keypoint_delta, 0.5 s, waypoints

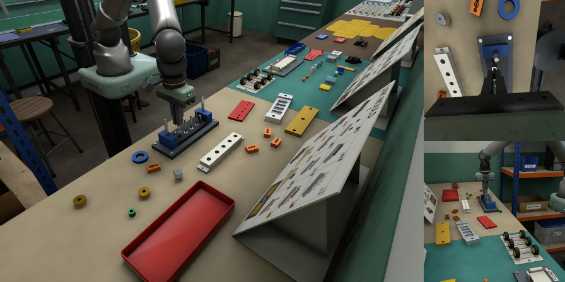R -103 428 633, 0 100 0, -79 0 62, 4. Camera 516, 0 63 78, 100 0 0

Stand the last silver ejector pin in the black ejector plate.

R500512500497500503504500497
